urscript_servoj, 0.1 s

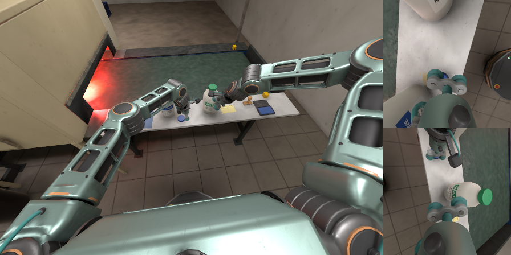R joints 120 39 46 112 36 9 59, 595 -206 208, 49 22 -84, 85 10 52, 40. L joints 80 -7 87 43 67 9 44, 648 -48 65, 21 -14 -97, -98 4 -22, 40. Torso joints 687. Camera 121 -9 716, 55 -7 -83, -13 -99 0
servoj([2.0987, 0.6775, 0.8078, 1.9482, 0.6338, 0.1647, 1.0265]) # right
rq_move(0) # right
servoj([1.3966, -0.1194, 1.5227, 0.7485, 1.1746, 0.1614, 0.7752]) # left
rq_move(0) # left
set_torso([0.687])

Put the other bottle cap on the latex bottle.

servoj([2.0783, 0.7148, 0.8009, 1.9992, 0.5638, 0.2752, 0.9756]) # right
servoj([1.4485, -0.2711, 1.3057, 0.4446, 1.2396, -0.1497, 0.7553]) # left
set_torso([0.686])
